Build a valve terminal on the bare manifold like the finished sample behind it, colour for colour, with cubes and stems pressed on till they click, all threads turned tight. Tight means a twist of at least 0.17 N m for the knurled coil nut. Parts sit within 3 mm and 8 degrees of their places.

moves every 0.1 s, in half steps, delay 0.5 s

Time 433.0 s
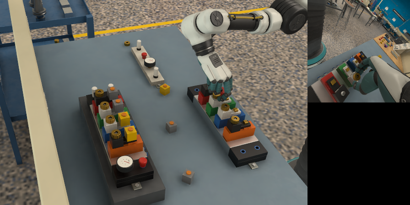C539 R559689488500600500566500425028t515526624i524569626m507568625r490540566l479539560e616638529

Rt500504500i500494499m500496500
hold
Ri500495500m500495500
Rt500503500i500497500m500496500
Rt500499500i499500500m499500500
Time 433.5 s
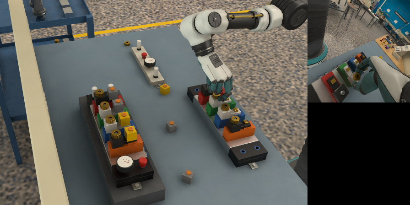C539 R559689488500600500567500426028t515526624i524569626m507568625r490540566l479539560e615636528

Rt500505499i499498499m500498499r500501499l500500499
Rt501511497i499496499m500496498r500500497l501500497
Rt501513496i499494498m500494497
R504496499500504500500r500500497l501501497
R506496499500514500500t501512497i499493498m500493498r500500497l501501497
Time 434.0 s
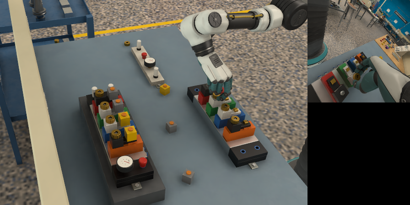C539 R559689488500600500567500426021t515528624i524564625m506564625r490540566l479539560e615636528

R506494501500522502500r500500497
R506494501500526502500r500500497l500500498
R506496501500528500500r500501497l500500498
R506496501500528500500
R504496501500536500500r500501498l500501498
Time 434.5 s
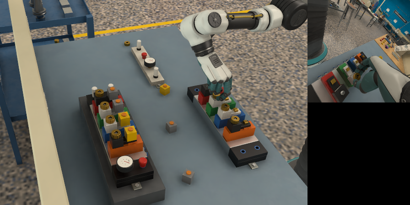C539 R559689488501600500565500424017t516531623i524563625m506563625r490540562l479539556e615636528

R504496501500556500500
R506496501500574500500
R506496501500590500500r499501499l500501499
R506496499500602500500
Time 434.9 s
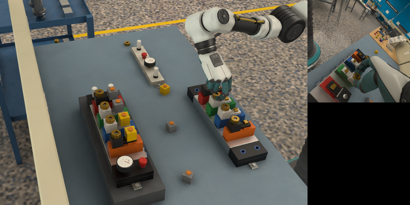C539 R560689488500600500550500413017t514530624i524562625m507563625r490541558l479540553e618650533

R506496499500608500500
R506496499500608500500t504512497r500501499
R504496499500610500500
R504496499500610502500
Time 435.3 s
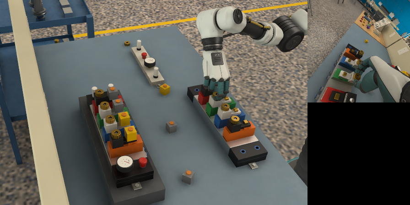C539 R560689488500600500518500402017t514531624i524562625m507563625r490541557l479541552e622663540

R506496499502610502500
R504496497502610500500
R504496497502610500500
R504496497502610500500
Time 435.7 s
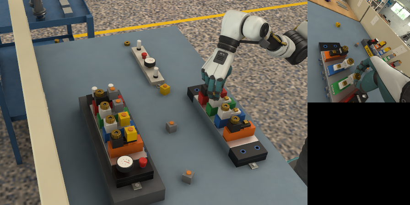C539 R560689488500600500438500421017t514531624i524563625m507564625r490542556l478542551e634677541

R504496497502612500500
R504496497502612500500
R504496497504604499500t500511497m499493497r500501500
R504496499502592500500
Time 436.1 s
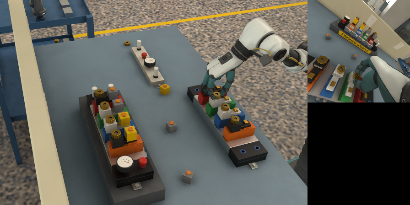C539 R560689488500600499402500479017t516532624i524564625m507564625r490542556l478542551e645680527

R504496499500582500500
R504494499500572500500
R504494499500562500500
R504494501500540500500
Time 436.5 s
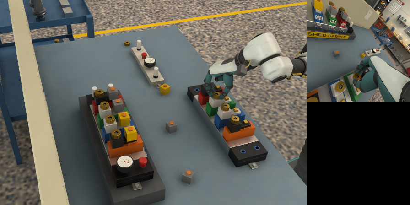C539 R560689488500600499422500562017t516531624i524564625m507564625r490543556l478542551e644670515

R504494501500518500500
hold
hold
R504496501500494500500t500510497i499494498m500494498
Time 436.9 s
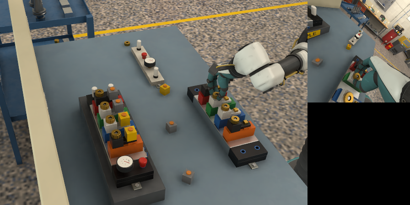C539 R560689487500600500467500595017t516531624i524563625m506563625r490543556l478542551e636653508

R504496501500486500500t500505499i500497499m500497499
R506496499500466500500t500499500i500501500m500501500
R506496499500448500500t500498500i500503500m500503500
R504496501500438500500t499496500i500504500m500505500
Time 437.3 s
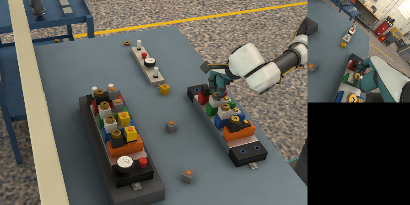C539 R560689487500600500480500598017t516531624i524563625m506563625r490543556l478542551e633644506

R504496501500424500500
R504496499500408500500t500497500m500502500r500499501l500500501
R504498499500400502500t500498500r500498503l500499504
R502496502500396502500r500497505l500499503
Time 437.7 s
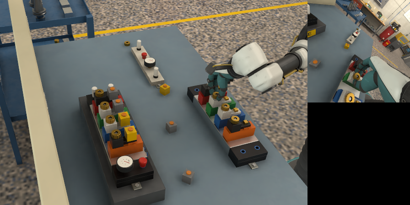C539 R560689487500600500464500593020t516530624i524565625m506564625r490543556l478542551e635650507

R503496504500396500500r500499506l501498505
R502496502500398500500t499499500r500499504l500500503
R504496501500398500500r500500504l500500503
R504496499500396502500r500500502l500500502
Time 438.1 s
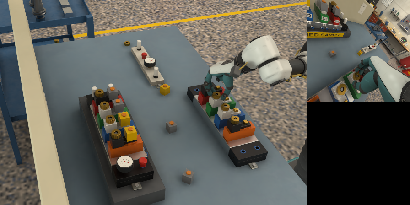C539 R560689487501600500419501558027t516526624i524568625m506568625r490542557l478542552e643667513

R502496500500396500500r500500502
R502496502500396500500
R502496502500396500500r500500501l501500501
R502496502498398498500
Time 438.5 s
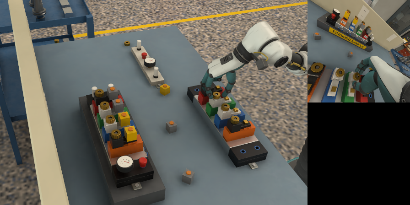C539 R560689488501600500400501498028t515525624i524568625m506568625r490540563l478540557e646678523

R502496502500398498500l500499501
R502496502500400498500
R502494500500408498500
R502494500498426498500
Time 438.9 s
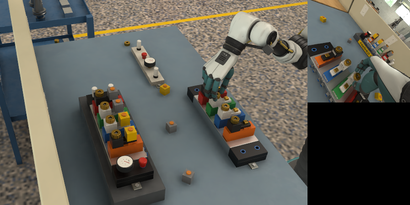C539 R560689488499600501434500425029t515525624i524568625m506568625r490540565l478540558e638679537

R502496500498454500500
R502496502
hold
hold
